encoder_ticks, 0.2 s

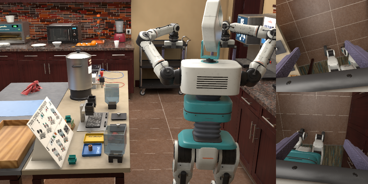R joints 143 33 -105 102 -44 97 -114, 349 -129 1226, 0 0 -100, 0 -100 0, 128. L joints 135 33 -114 84 126 -97 45, 468 198 1194, 0 0 -100, 0 -100 0, 128. Torso joints 397. Base. Camera -1699 279 1713, 94 8 -32, 8 -100 0
3674,2425,857,3212,1545,3150,753,128,3581,2427,749,3005,3478,945,2559,128,397,0,0,2048

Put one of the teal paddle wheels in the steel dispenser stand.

3676,2426,858,3215,1545,3149,754,128,3582,2428,749,3007,3478,945,2561,128,397,28,1,2074
